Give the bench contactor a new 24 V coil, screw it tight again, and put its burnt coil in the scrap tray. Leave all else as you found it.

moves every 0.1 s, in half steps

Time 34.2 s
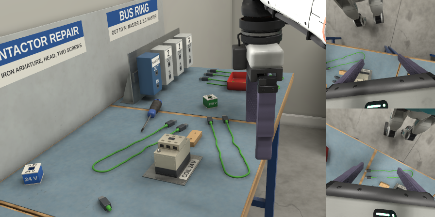C524 R562583472500600500491500400128e605528532 L540577387500600500491500400128e562524316

hold
R500494500 L500494500
R500482500e500482500 L500482500e500482500
R500468500e500466500 L500468500e500466500
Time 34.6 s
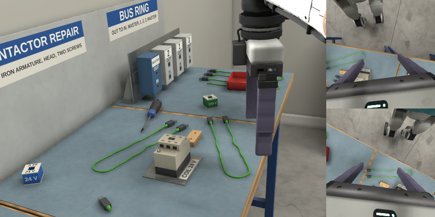C524 R562580472500600500490500400128e605527532 L540574387500600500491500400128e562523316

R500464500e500462500 L500464500e500462500
R500474500e500472500 L500474500e500472500
hold
hold
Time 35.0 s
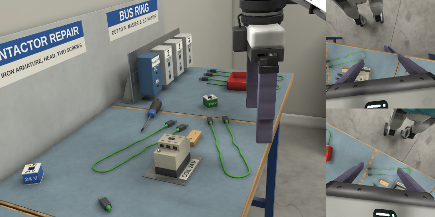C524 R562576472500600500491500400128e605520532 L540570387500600500491500400128e562516316

hold
hold
hold
B504500498
B515500493
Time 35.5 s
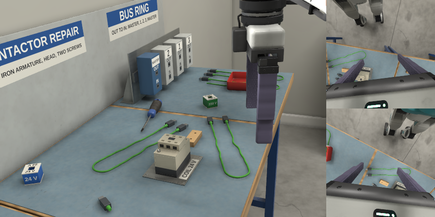C524 R561576472500600500490500400128e605521533 L540570387500600500490500400128e561517316

B530500486
B543499479
R496502501 B553499475
B558499473
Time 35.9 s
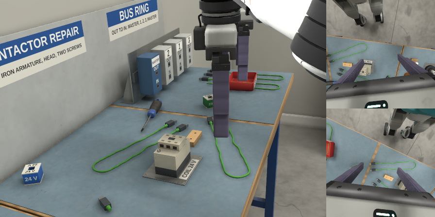C524 R548576479500600500485500401128e595521537 L522570395500600500485500401128e540517323

B558498472
B553498474
B545499478
B533500484
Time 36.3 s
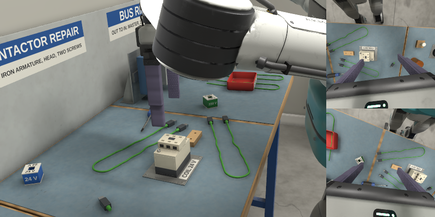C524 R531576490500600500477500403128e582521544 L498570409500600500477500403128e510517336

B519500490
hold
R504498499
hold
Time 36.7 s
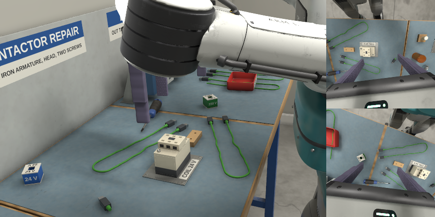C524 R528576493500600500475500403128e580521546 L494570411500600500475500403128e504517338

hold
hold
hold
hold
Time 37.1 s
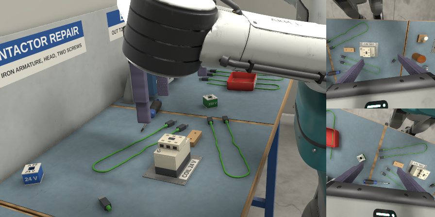C524 R528576493500600500475500403128e580521545 L494570411500600500475500403128e504517338

L480508504499496504460
L455516510499492511460
L428526518499488517460
L406532522497486524500
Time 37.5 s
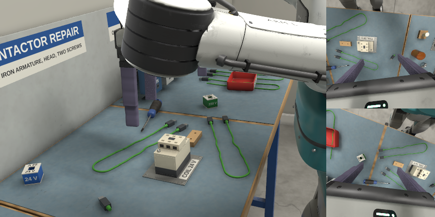C524 R528576493500600500475500403128e580521545 L485573413493600499481498402127e503518341

L394536524498484528460
L389536526500482527465
L389538526501482529500
L387538526501482531500
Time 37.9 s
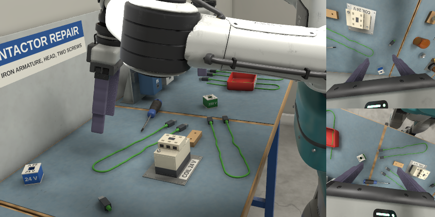C524 R528576493500600500475500403128e580521545 L461581419474597496495494400082e501521350

L387536526503482530500
L389536526505484530500
L391540525505484530500
L394544522504486528500
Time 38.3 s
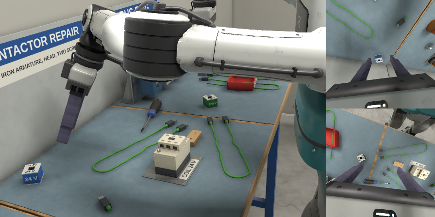C524 R528576493500600500475500403128e580521545 L437590424456589493509497400070e500527362

L409554515505490522500
L427562508502494514500
L451556503502496508500
L471542501
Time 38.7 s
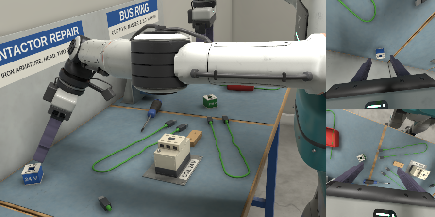C524 R528576493500600500475500403128e580521545 L421602426447585491515499401070e500536372

L487522500
hold
L500500500501500502500
hold
